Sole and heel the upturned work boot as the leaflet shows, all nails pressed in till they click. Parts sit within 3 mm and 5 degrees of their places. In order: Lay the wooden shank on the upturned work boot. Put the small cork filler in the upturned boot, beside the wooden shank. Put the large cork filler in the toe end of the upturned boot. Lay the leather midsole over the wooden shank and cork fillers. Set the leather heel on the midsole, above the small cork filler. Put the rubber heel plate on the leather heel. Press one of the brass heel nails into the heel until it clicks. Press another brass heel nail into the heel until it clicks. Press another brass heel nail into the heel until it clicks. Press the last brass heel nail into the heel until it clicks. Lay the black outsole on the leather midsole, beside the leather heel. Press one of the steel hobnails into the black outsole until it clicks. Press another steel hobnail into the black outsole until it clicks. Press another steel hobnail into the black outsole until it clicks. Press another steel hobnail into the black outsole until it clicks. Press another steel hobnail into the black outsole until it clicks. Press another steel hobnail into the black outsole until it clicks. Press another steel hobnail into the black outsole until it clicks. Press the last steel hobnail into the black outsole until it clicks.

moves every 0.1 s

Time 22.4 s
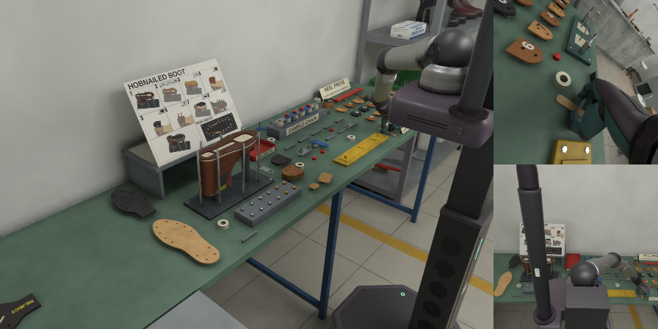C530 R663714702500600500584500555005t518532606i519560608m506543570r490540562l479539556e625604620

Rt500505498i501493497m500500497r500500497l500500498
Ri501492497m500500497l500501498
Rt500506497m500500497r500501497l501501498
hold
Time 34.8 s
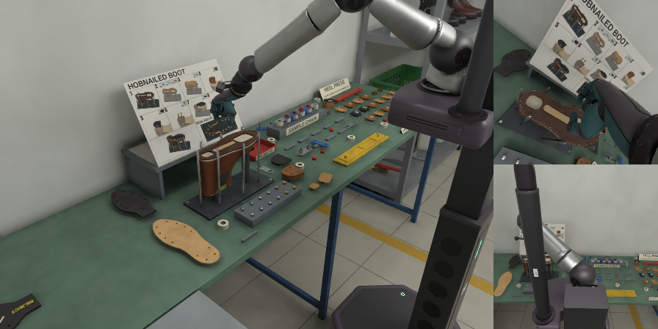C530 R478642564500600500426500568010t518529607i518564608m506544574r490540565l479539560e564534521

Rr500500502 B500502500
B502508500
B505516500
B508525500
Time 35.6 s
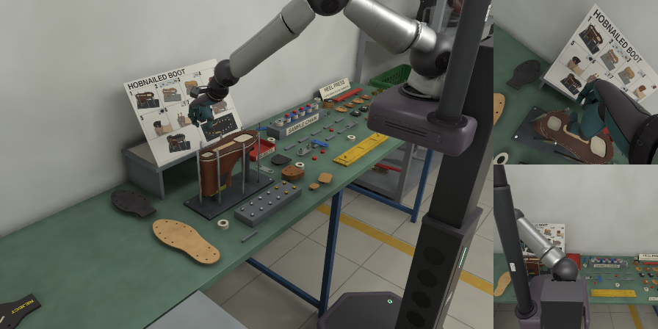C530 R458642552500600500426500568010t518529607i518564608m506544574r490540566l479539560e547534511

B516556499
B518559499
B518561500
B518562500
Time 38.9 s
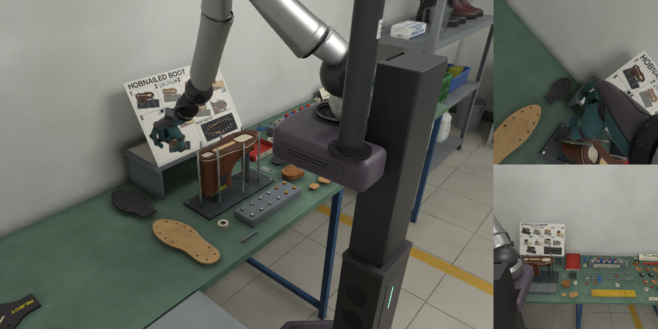C530 R442647526500600501410499543023t516521606i516574608m506544574r490540566l479539560e492516487

R571508516500487500500
R571508517500487500500
R571507517500487499500
R571507517499487499500
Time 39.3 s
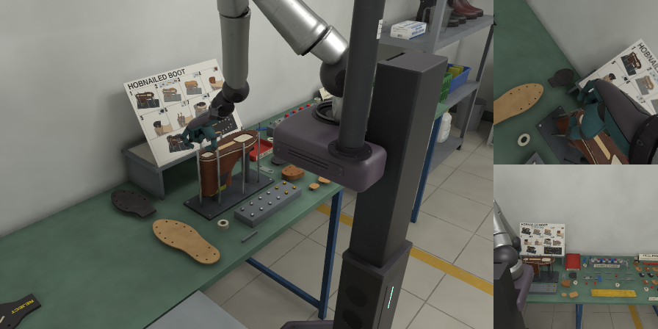C530 R465650532500600501404499528023t516521606i516574608m506544574r490540566l479539560e493516498

R570508516499487500500e499512542
R570509516499488500500
R569510516499488500500
R569514518500490500500
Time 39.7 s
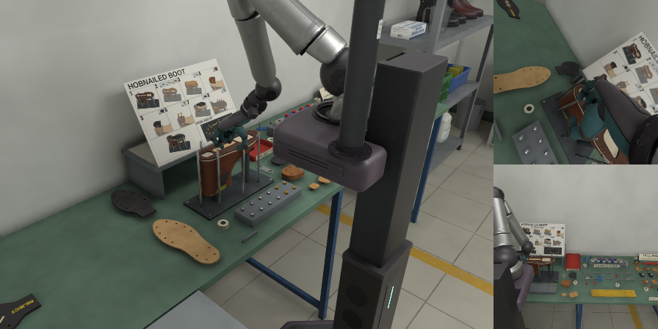C530 R487653538500600500401500514023t516521606i516574608m506544574r490540566l479539560e493520513

R567519521
R564525523500502500500e503545561
R560530525499510500500e507550561
R557535527500515500500e513554560
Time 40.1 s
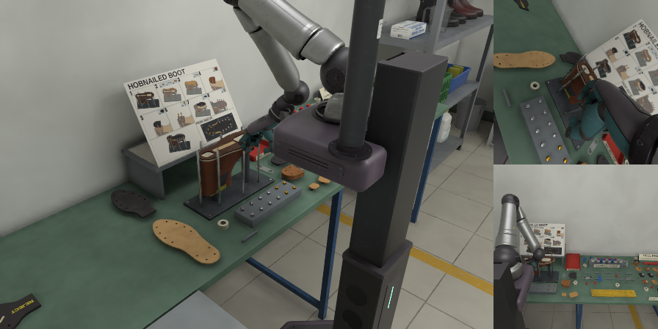C530 R508660546500600500401500513023t516521606i516574608m506544574r490540566l479539560e493534533

R555538528500517500500e520555558
R554540528500518500500e525556554
R553540528500519500500
R553540527500519500500
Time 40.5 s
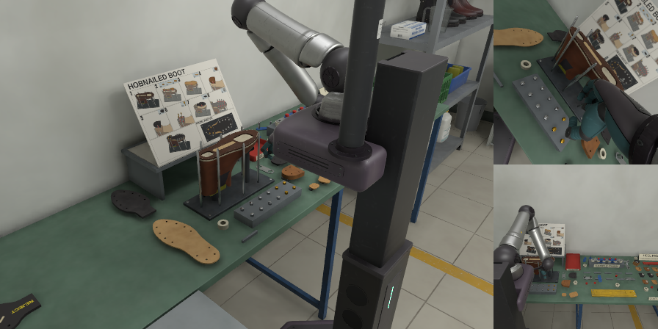C530 R526673555500600500406500533023t516521606i516574608m506544574r490540566l479539560e501552552

R552540527500518500500
R552540528500518500500
R552541528500518499500
R551540528501518499500
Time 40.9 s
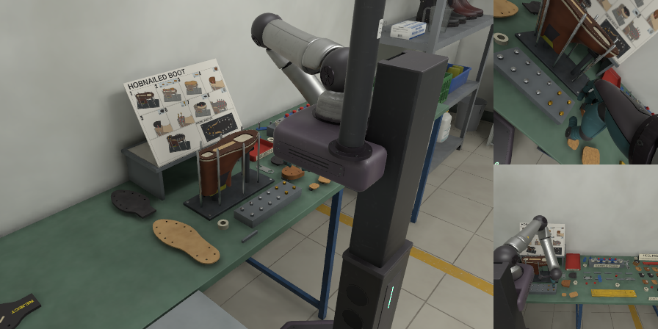C530 R543687565499600499415500552023t516521606i516574608m506544574r490540566l479539560e515568565

R549538526501517499500
R540531521501515500500e532532513
R530523515500511500500e523523508
R517513508
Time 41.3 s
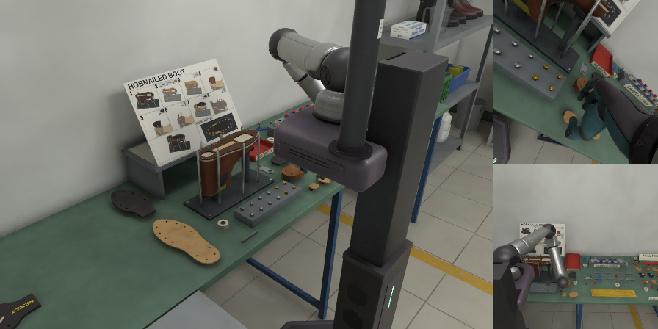C530 R557698573499600500425500566023t516521606i516574608m506544574r490540566l479539560e527579570

hold
R503501500
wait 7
R499500499
hold
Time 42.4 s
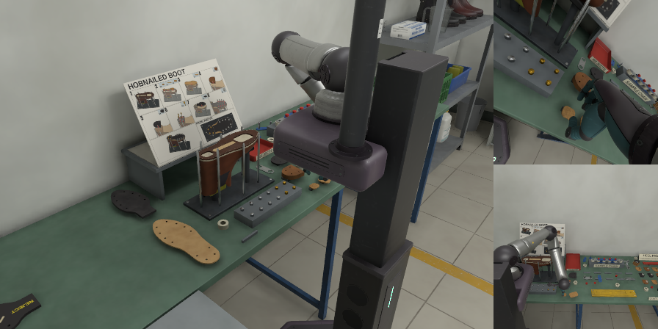C530 R559699574500600500426500568023t516521606i516574608m506544574r490540566l479539560e528580571

hold
hold
hold
R500511500
R499522500
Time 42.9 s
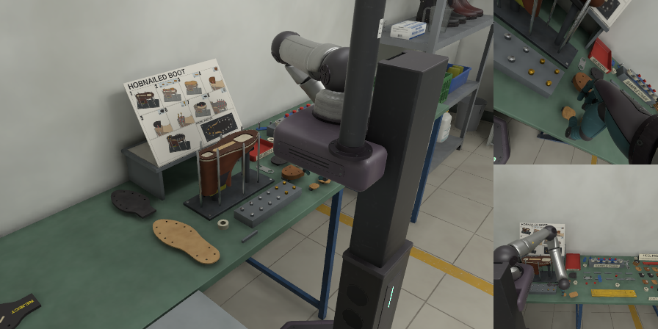C530 R559700574500600500426500568023t516521606i516574608m506544574r490540566l479539560e528581571

R499529500501500500500
R499527500
R500518500
R500510499t501505500i501495500
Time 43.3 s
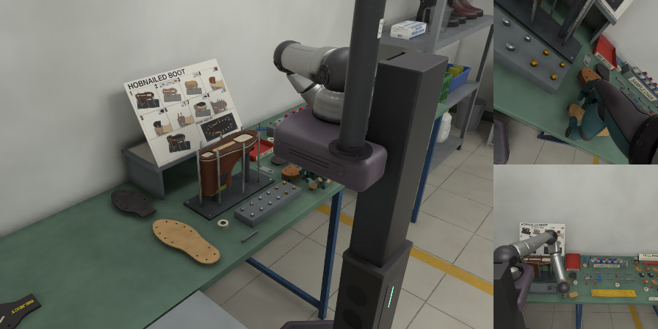C530 R558709575500600500426500567023t516521606i516574608m506544574r490540566l479539560e530588571

R500504499
R500502499i501495500
Ri500495500
Rt500501500i500495500
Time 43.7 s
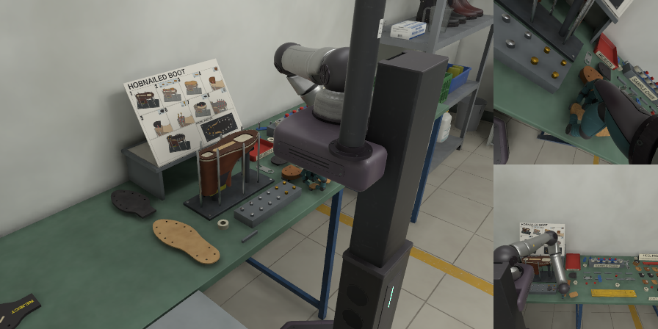C530 R558710575500600500426500568015t517526606i517567608m506544574r490540566l479539560e531589571

R501500499t500502500i500495500
Rt499499500i500499499
Rt500502499i501497498m500500499r500500499l500500499
Rt500504498i501495497m500500497r500500497l501500497
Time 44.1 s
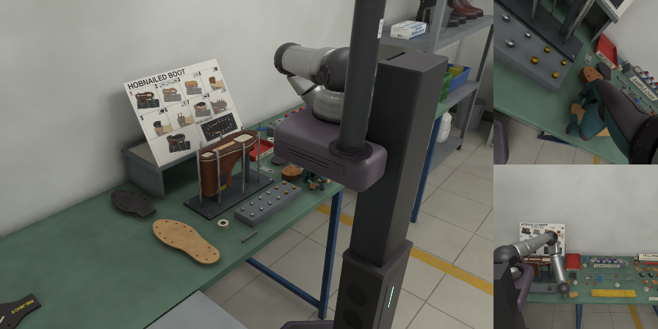C530 R558711575500600500426500568014t517525606i518565608m506544574r490540566l479539560e531589571

Rt501506498i501494498
Rt500505498m500500497r500500497l501501497
Rm500500497r500500497l501500497
Rm500500497l500500498
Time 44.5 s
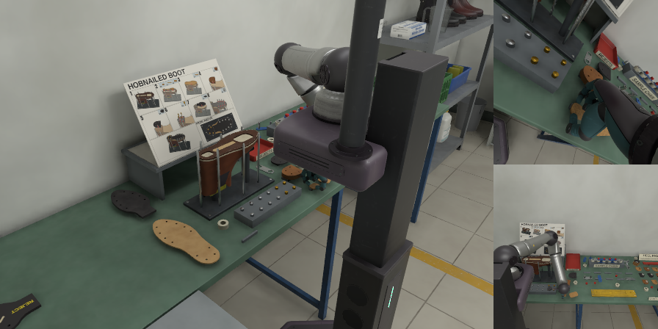C530 R558710575500600500426500568014t518526607i518566608m506544570r490540562l479539556e531589571

Rm500500497r500500497l500500498
hold
Ri501493497m500500497r500501497l500501498
hold
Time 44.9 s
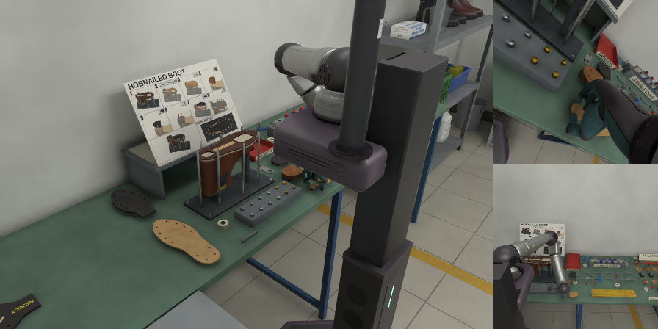C530 R558710575500600500426500568014t518526607i517566608m506544566r490541558l479540553e531589571

R500493499m500500497r500501498l500501498
R499480499
R493464497
R481451494m500501499r500501499l500501499
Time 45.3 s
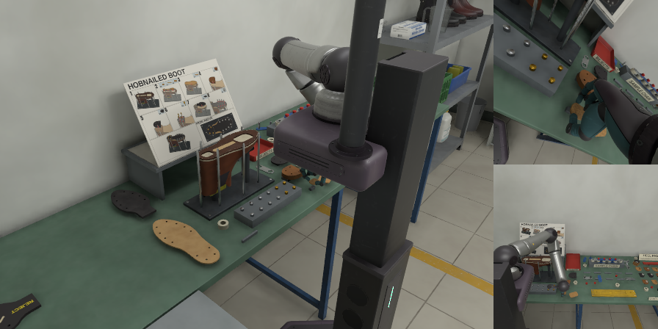C530 R557703574500600501426500568014t518526607i517566608m506544563r490541557l478541552e529584571

R468447490
R456448487e460445483
R450451485e456445476
R448453485e456445470
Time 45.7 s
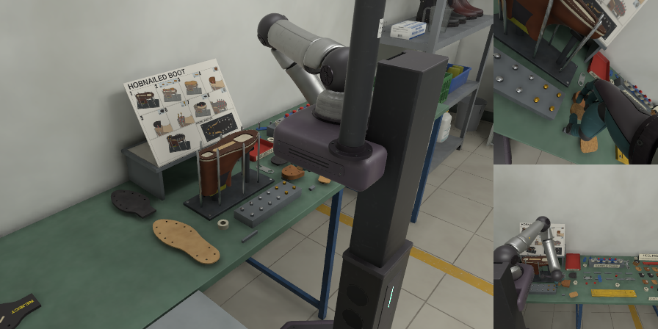C530 R543686570500600501426500568014t518526607i517566608m506545563r490542556l478542551e518567566

R447454485
R447454485
R447454484
R447454484
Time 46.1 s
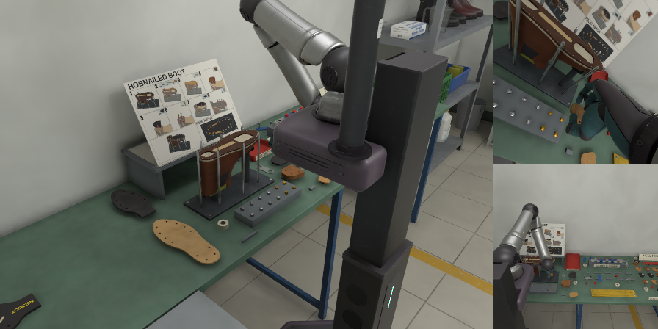C530 R525671565500600501426500568014t518526607i517566608m506545563r490542556l478542551e505547553

R447455484
R445456484
R444460484
R440466483e494452439
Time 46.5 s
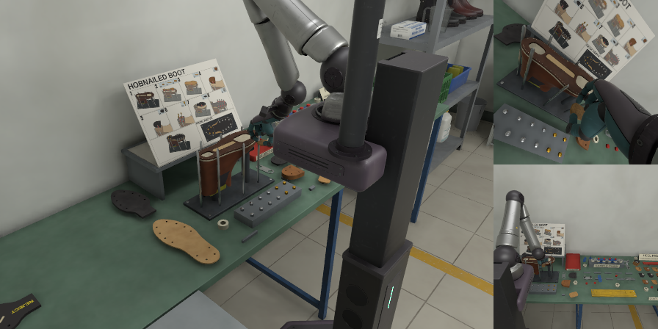C530 R507657560500600501426500568014t518526607i517566608m506545563r490542556l478542551e501526535

R438474482e493464442
R434481482e490475446
R433488482e488485452
R432494481e485494456
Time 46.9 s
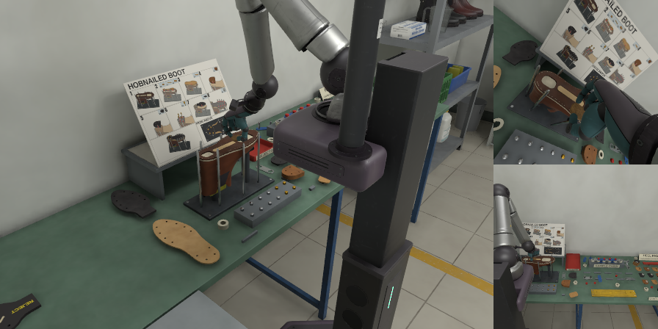C530 R485651554500600501426500568014t518526607i517566608m506545563r490542556l478542551e498516516

R435499482e483502461
R440504483e481508467
R454511487e480514477
R471518491e480520488
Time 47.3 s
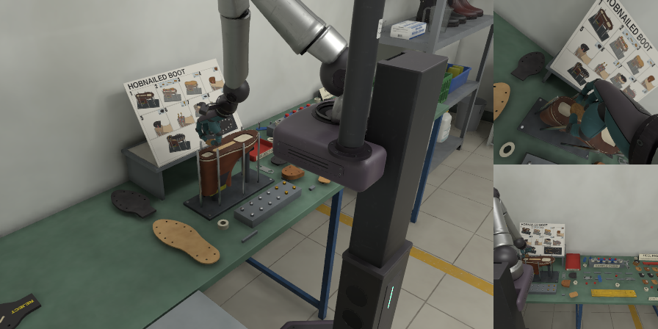C530 R465653548500600500426500568014t518526607i517566608m506545563r490542556l478542551e493517505

R487518496e483519496
R496512499e490513499
Re495506500
hold
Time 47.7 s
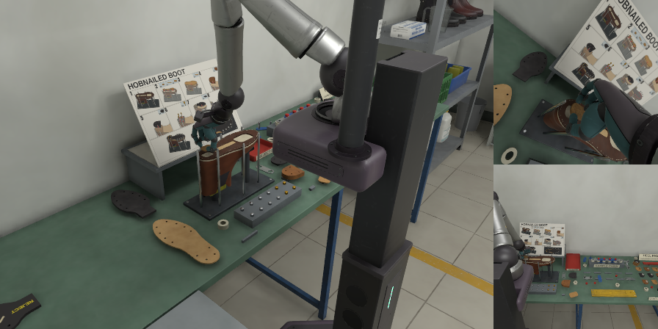C530 R463657548500600501426500568014t518526607i517566608m506545563r490542556l478542551e489522504

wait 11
R502499500
R503499501
hold
hold
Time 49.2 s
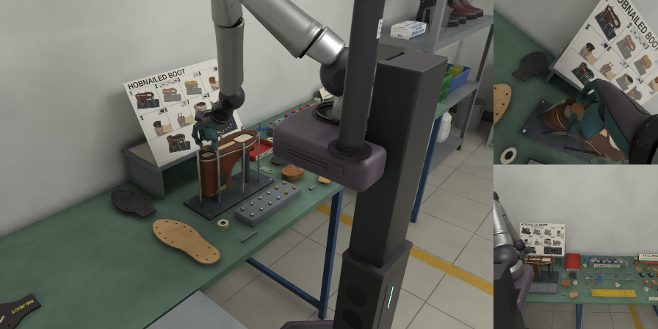C530 R464657548500600501426500568014t518526607i517566608m506545563r490542556l478542551e488522504

hold
hold
R501505500499499500500
R501511500499498500500
R501514500
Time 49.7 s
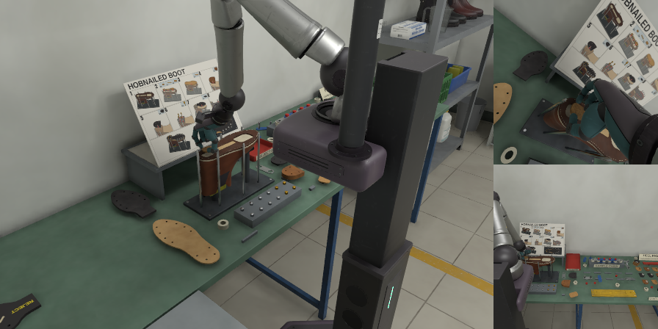C530 R464659548500600500426500567014t518526607i517566608m506545563r490542556l478542551e488523505

R501512500
R501508500
R502505500
R502504500
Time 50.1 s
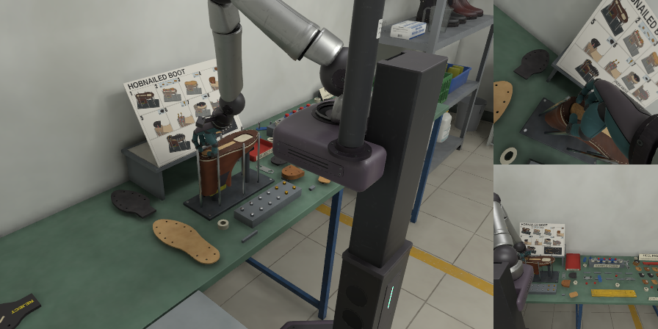C530 R463662548500600500425500566014t518526607i517566608m506545563r490542556l478542551e486526507

R502504500
hold
R501501500
Ri501494498r499501499
hold
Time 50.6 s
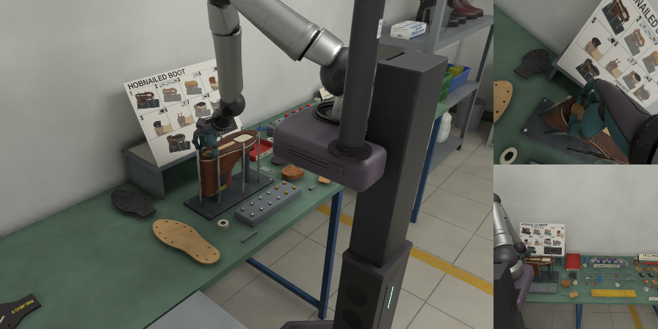C530 R464663548500600500425500566014t518526607i517566608m506545563r490543556l478542551e485527507

hold
R501500500t499503498i500497499
R501499500t499500500i500499500
Rt500498500i500502500
R501497500t500495500i500504500r501500500
R501486500e506489493
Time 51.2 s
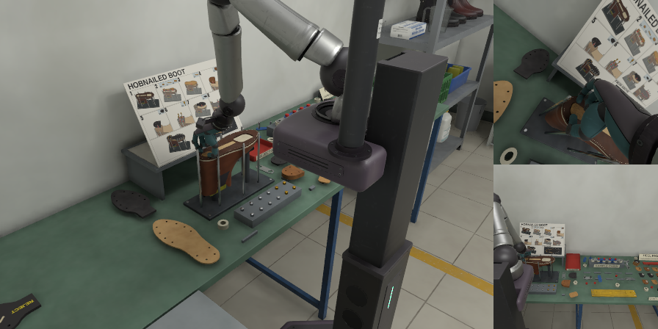C530 R463663548500600500425500566017t517524607i517568608m506545563r490543556l478542551e486527507

R502473500t500498500i500504500m500499502r500499502l500499501e514477491
R502466500i499502500m500499506r500498504e521470492
R503467500500499500500t499497500i499506500m500498507l501498505
R506475502500497500500t498491503i498510503m500499507r500499506l501499503
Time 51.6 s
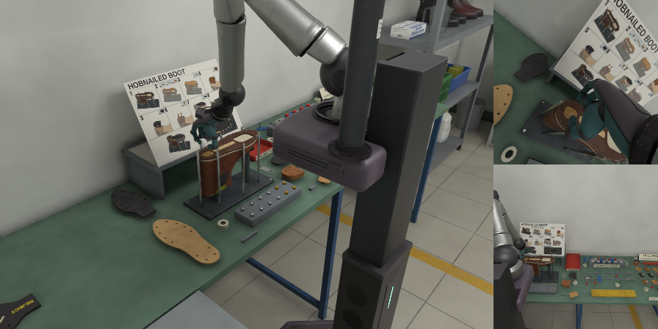C530 R463654548500600500425500566022t517521607i517572608m506543568r490541559l478540553e491519504

R513483504500495500500m500500505l501499505
R528490510500491500500m500501504r500500504
R543495516500488500500i500501501l500500504
R557498521500485500500r500500502l500500502
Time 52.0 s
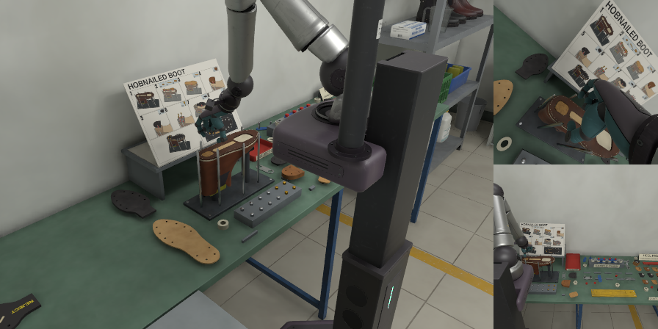C530 R470649551500600500420500559034t516513610i515581611m506544574r490540564l479539558e498514511

R564499523500483500500e532498553
R566500524500482501500e534500552
R567500524499482501500e534503548
R567503523499482500500e533508547
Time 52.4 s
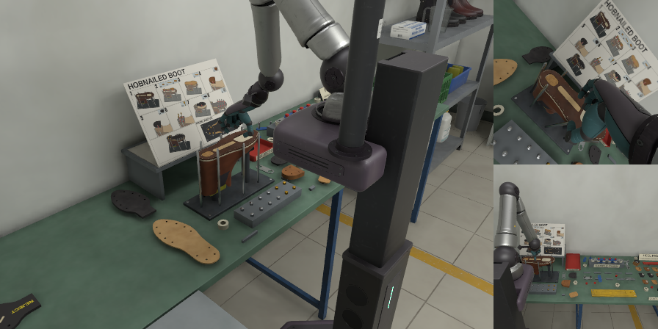C530 R491649559500600501409499542034t516513610i515581611m506544574r490540566l479539559e509513528

R567506523499482500500e530513545
R565513522499486500500e526520545
R564520522500491500500
R561527520
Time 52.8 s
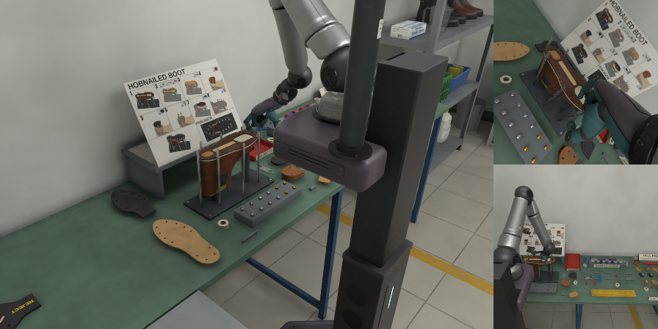C530 R512653567500600500404500527034t516513610i515581611m506544574r490540566l479539559e518519544

R558533520500500500500
R555538519500502500500
R554541519500503500500
R553542519500504500500
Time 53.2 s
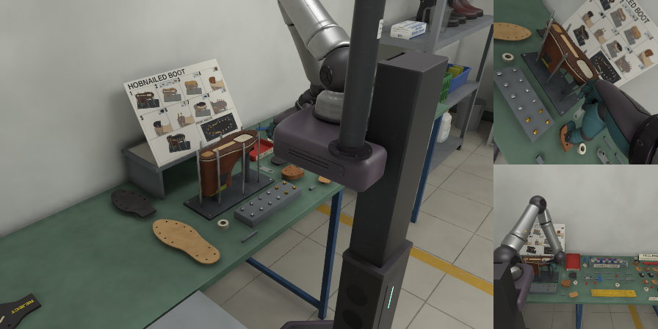C530 R531665575499600500404500527034t516513610i515581611m506544574r490540566l479539559e526533559

R553542519500504500500
R552542518500504499500
R552542518500503499500
R552542518501503500500
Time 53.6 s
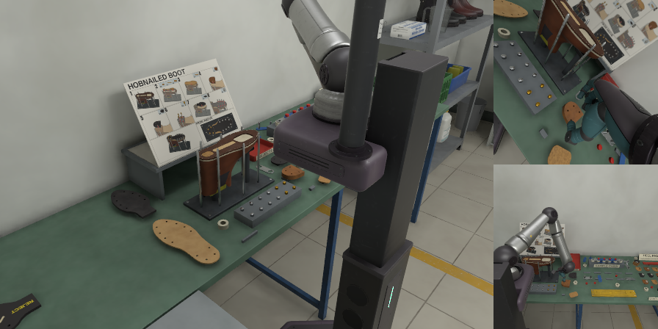C530 R548679582500600499405500531034t516513610i515581611m506544574r490540566l479539559e537549570

R552542518501504500500
R552542517501504500500
R549540516500504500500
R540533513
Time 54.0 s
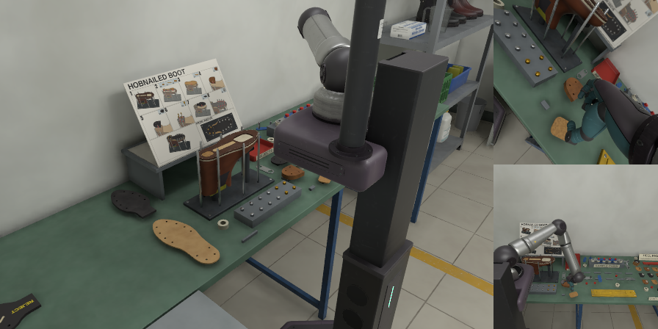C530 R565693588499600500406500535034t516513610i515581611m506544574r490540566l479539559e550566575

R529524510
R516513505501501499500
hold
hold
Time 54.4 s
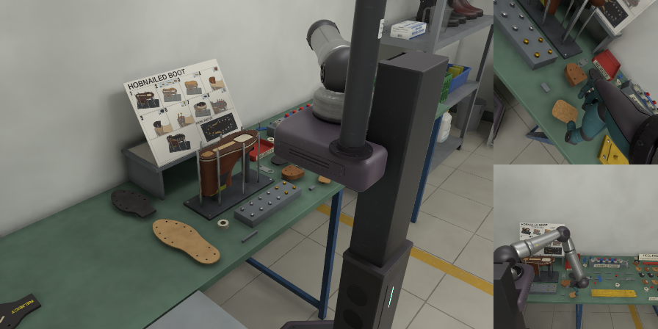C530 R573699591500600500407500537034t515513610i515581611m506544574r490540566l479539559e556573576

hold
hold
R500499499
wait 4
R499499498
hold
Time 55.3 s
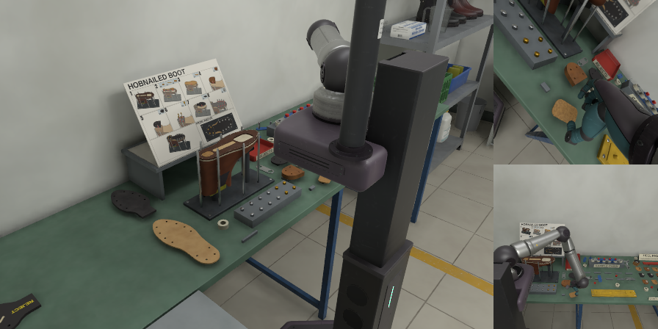C530 R572699591500600500407500537034t515513610i515581611m506544574r490540566l479539559e556573576

hold
hold
hold
R500512499
R499523498
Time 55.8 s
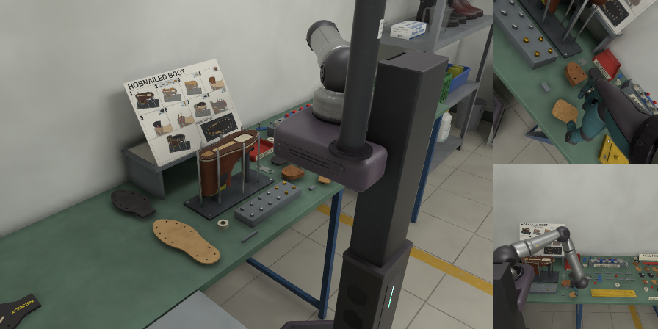C530 R572701591500600500407500537034t515513610i515581611m506544574r490540566l479539559e556573576

R499530498
R499527499
R499518499
R500510499t501505496i501495496
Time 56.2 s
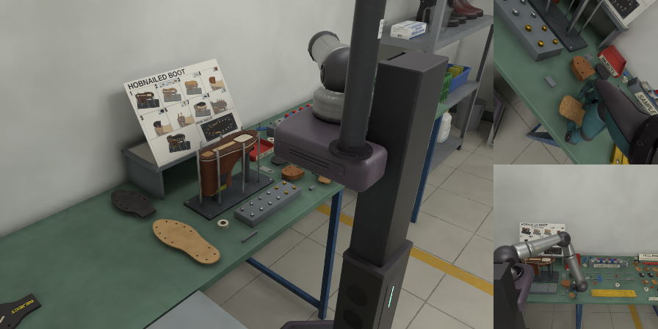C530 R572710591500600500407500537034t516513610i515580611m506544574r490540566l479539559e557581576

R500504499
R500502499t500505497
R500501499t500505500i500495500
hold
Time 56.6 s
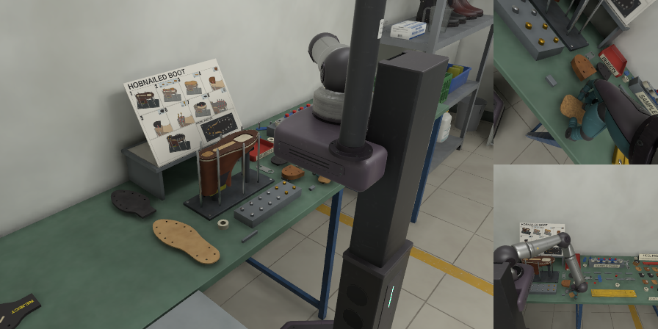C530 R572711591500600500407500537025t516519607i516575608m506544574r490540566l479539559e558582576

Rt500502500i500498500
Rt500501499i500498499
Rt500504498i501495498m500500497r500500498l500500498
Rt500506499i501494498r500500497l501500497
Rm500500497
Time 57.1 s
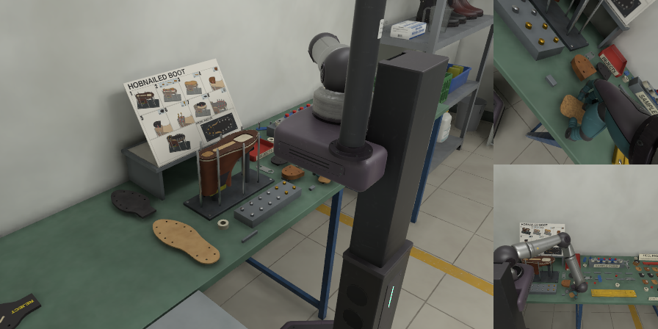C530 R572711591500600500407500537025t516519607i516574608m506544571r490540563l479539557e558582576

R500497499i501493498m500500497r500500497l501501498
R500485499t501507498m500500497r500500497l500500498
R497470498m500500497l500500498
R487454497500502500500m500500497r500500497l500500498
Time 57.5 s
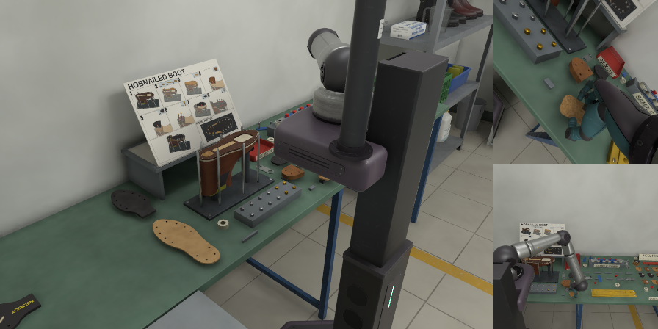C530 R572705591500600500407500537025t517519607i516574608m506544568r491540560l479540554e557579576

R474445496500503500500
R460443495500505501500t500507498m500500497r499501497l500501498
R452445494500507501500
R449448493500508500500
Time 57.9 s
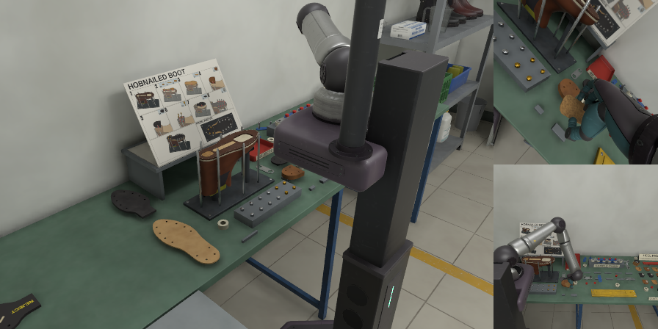C530 R559687589500600500410500543025t517519607i516574608m506544564r490541557l479541552e547560574

R448448492500508500500m500501498r500501499l500501499
R447449492499508500500
R447449492499507501500
R446450493500508500500r500502499e463444463
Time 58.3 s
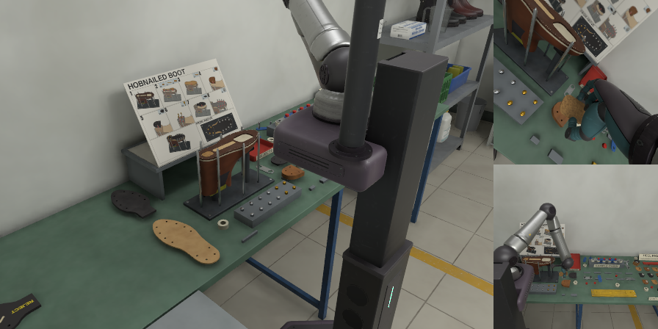C530 R541670587500600500414500551025t517519607i516574608m506545563r490542556l478542551e535541566

R444452493500508500500e465448459
R440458492500508500500e466453457
R436466491500507501500e469462458
R433476491500507501500
